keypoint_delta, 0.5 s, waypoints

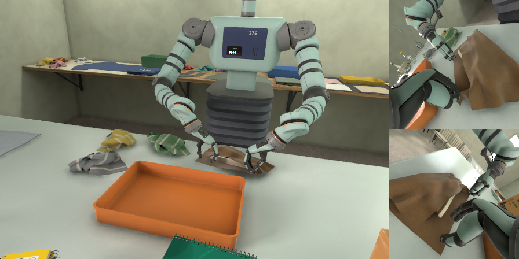R 60 447 849, 2 100 -1, 88 -2 -48, 40, tips 13 13 105, 18 65 105, 3 65 105. L 218 434 751, 0 100 -1, 97 -1 -25, 0, tips 12 -38 102, 17 -47 105, 2 -45 104. Base. Camera 470, 1 37 93, 100 -3 0

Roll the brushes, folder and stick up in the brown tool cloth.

R493500505497500502505500498t500500500i500500500m500500500 L500500500t505476486i499520490m501508496 B500500500
